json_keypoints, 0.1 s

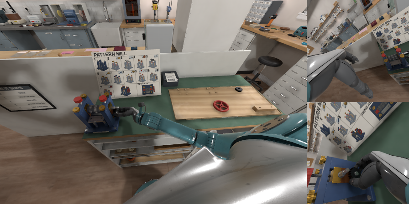R 514 -32 931, 44 90 0, 75 -37 -55, 33, tips 15 22 124, 24 70 125, 5 70 125. L 413 230 1322, 0 0 -100, -100 0 0, 96, tips 15 12 123, 21 -106 124, 4 -106 125. Base. Head -30 48. Camera 130 -39 1383, 58 -34 -74, -50 -87 0
{"right": {"points": [461.2, -139.5, 930.9, 494.5, -22.1, 945.2, 533.9, -41.6, 916.1], "thumb": [15.1, 22.0, 124.3], "index": [23.5, 69.7, 125.2], "middle": [5.0, 69.7, 125.3]}, "left": {"points": [413.6, 230.2, 1442.2, 355.4, 230.1, 1322.3, 471.4, 230.2, 1322.1], "thumb": [15.2, 12.0, 123.1], "index": [21.2, -105.7, 124.2], "middle": [4.1, -106.2, 125.3]}, "base": [0.0, 0.0, 0.000], "head": [-0.523, 0.836]}

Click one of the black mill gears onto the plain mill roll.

{"right": {"points": [460.6, -140.8, 931.3, 499.1, -26.0, 941.7, 527.9, -40.2, 920.5], "thumb": [16.2, 38.5, 119.8], "index": [23.0, 61.7, 123.2], "middle": [5.0, 61.2, 122.3]}, "left": {"points": [413.0, 230.2, 1442.4, 354.9, 230.1, 1322.5, 470.9, 230.2, 1322.4]}, "base": [0.1, 0.2, 0.001]}
